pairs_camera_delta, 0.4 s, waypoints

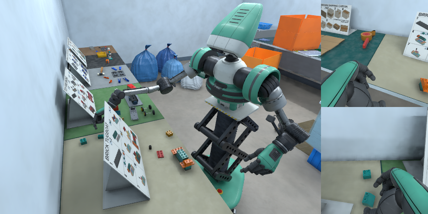R -345 117 1150, 5 99 -12, -100 4 -7, 33, tips 15 14 124, 15 80 125, 7 43 75, -10 40 66, -22 39 60. L 338 231 782, -51 52 69, 54 -43 73, 33, tips 15 -14 125, 15 -80 125, 7 -44 74, -10 -40 66, -21 -40 59. Base. Camera 754, 0 -86 -51

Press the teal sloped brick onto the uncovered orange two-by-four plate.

R: position x=-7 y=+27 z=-1 rotation rx=+0.0 ry=-2.8 rz=-1.7 grip=+1 thumb thumb_x=+0 thumb_y=+0 thumb_z=+0 index index_x=+0 index_y=+0 index_z=+0 middle middle_x=+0 middle_y=+0 middle_z=-1 ring ring_x=+0 ring_y=+0 ring_z=+0 little little_x=+0 little_y=+0 little_z=-1 | L: position x=+0 y=+0 z=+0 rotation rx=-0.1 ry=+0.1 rz=+0.0 grip=-1 thumb thumb_x=+0 thumb_y=+0 thumb_z=+0 index index_x=+0 index_y=+0 index_z=+0 middle middle_x=+0 middle_y=+0 middle_z=+0 ring ring_x=+0 ring_y=+0 ring_z=+0 little little_x=+0 little_y=+0 little_z=-1 | base forward=+0 left=+0 turn_left=+0.0
